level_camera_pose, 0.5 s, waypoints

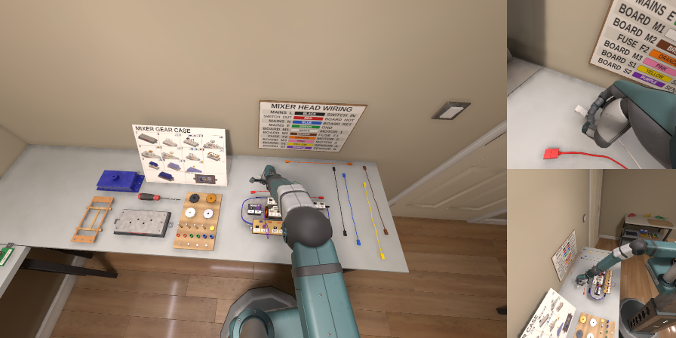R 45 880 491, -31 94 10, 31 0 95, 0, tips 18 39 106, 20 51 108, 7 45 63. Base. Head 82 58. Camera 930, 0 85 53, 100 0 0
R511720373469594510531500595000t500500500i500500500m500500500 B500500500 E500500

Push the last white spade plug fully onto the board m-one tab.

R512715372469595510531500595000t501512493i502488492m500499501
